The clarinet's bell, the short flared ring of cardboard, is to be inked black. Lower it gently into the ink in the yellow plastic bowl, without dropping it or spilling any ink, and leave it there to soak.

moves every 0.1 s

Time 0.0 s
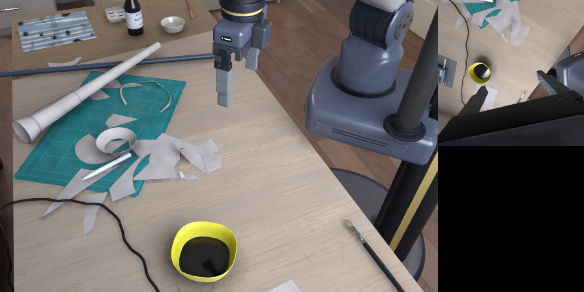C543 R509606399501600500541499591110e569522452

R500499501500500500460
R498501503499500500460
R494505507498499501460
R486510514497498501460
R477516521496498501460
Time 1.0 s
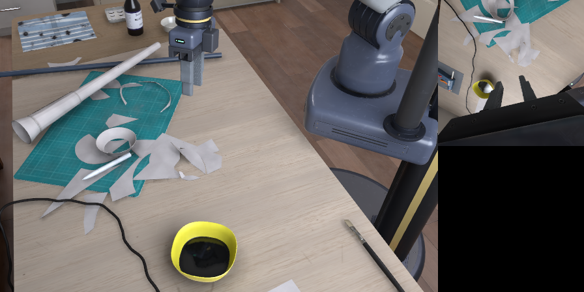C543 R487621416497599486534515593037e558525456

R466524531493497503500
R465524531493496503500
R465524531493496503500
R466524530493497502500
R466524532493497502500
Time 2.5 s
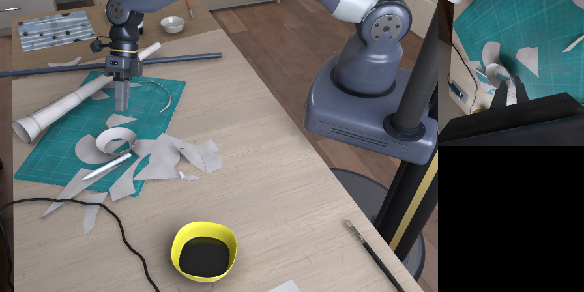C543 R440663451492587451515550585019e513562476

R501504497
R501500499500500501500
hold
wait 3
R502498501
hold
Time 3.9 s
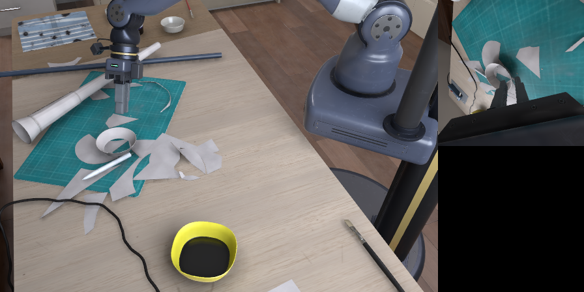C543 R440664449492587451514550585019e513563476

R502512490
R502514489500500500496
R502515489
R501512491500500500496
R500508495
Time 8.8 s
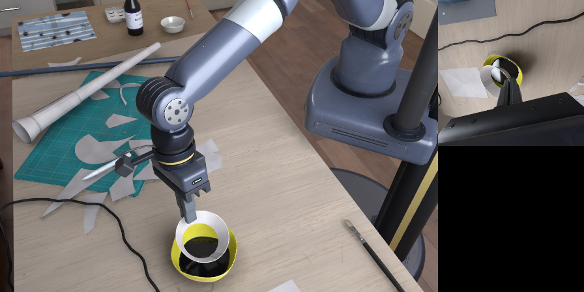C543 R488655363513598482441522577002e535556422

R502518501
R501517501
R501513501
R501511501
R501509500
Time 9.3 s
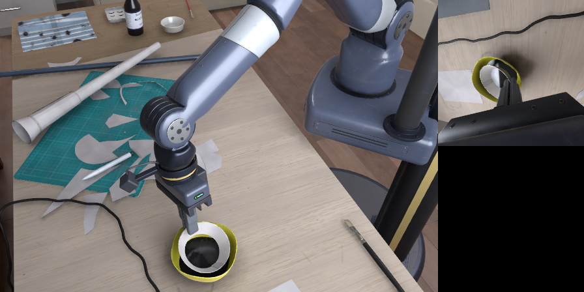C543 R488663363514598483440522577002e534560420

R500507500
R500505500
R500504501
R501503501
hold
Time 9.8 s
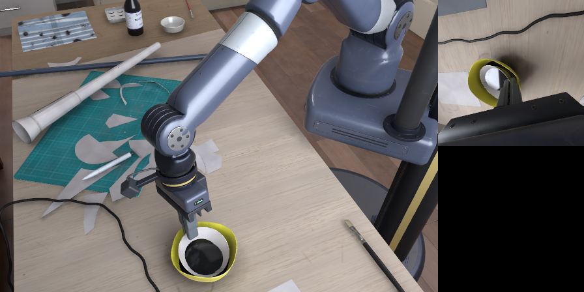C543 R488667363514598483440522577002e533562420

hold
hold
R501498500500500500510
R502498499500500500508
hold
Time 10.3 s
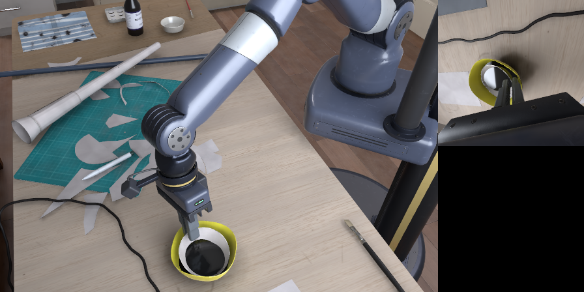C543 R489667362514598483440522577012e533562420

R501499500
R501497500
R500494501
R500492502
R499491503
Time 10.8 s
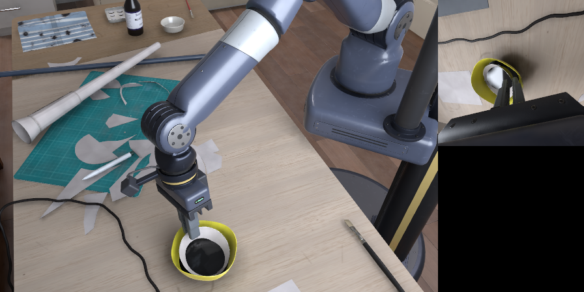C543 R489665362514598483440522577009e533561420

R499487503
R499483503499500500540
R500478503499500500540
R503474504500500500540
R506469507500500500540
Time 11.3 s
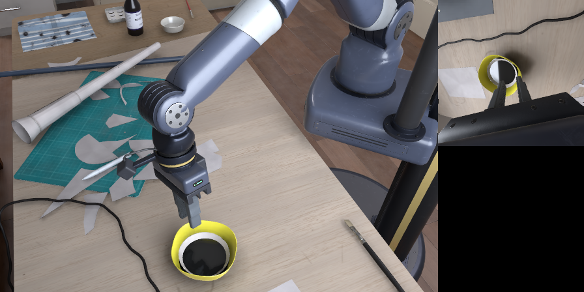C543 R488655364514597482440522577030e536555423

R510468511500500500540
R513470514500500500540
R515472515500500500540
R514476514500500499540
R513480513501500499540
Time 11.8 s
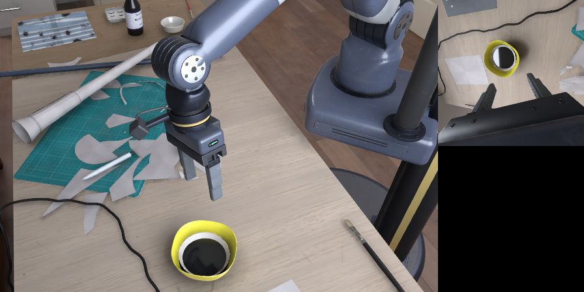C543 R495640371514597482440523577075e543543430

R510486510501500500536
R507490507
hold
hold
R501500501
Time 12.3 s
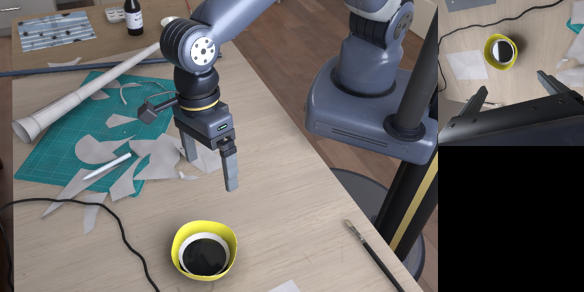C543 R498636373514598483440522577110e546539433

R501499501
hold
hold
hold
hold
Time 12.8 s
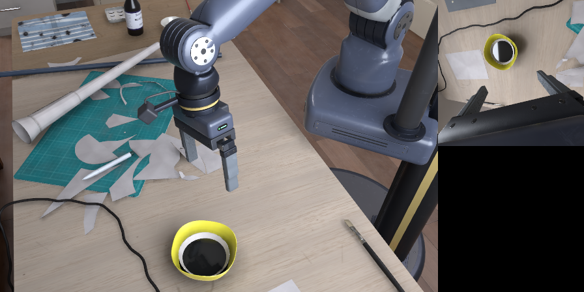C543 R498635374514598483440522577110e547539433

hold
hold
hold
hold
hold
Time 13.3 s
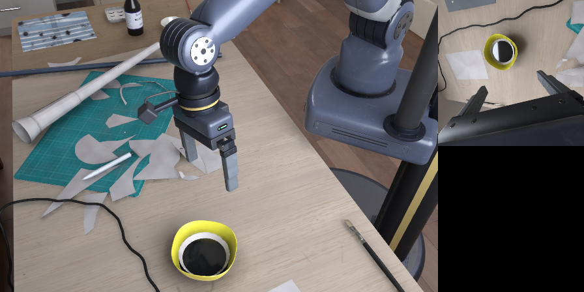C543 R498635373514598483440522577110e547539433

done
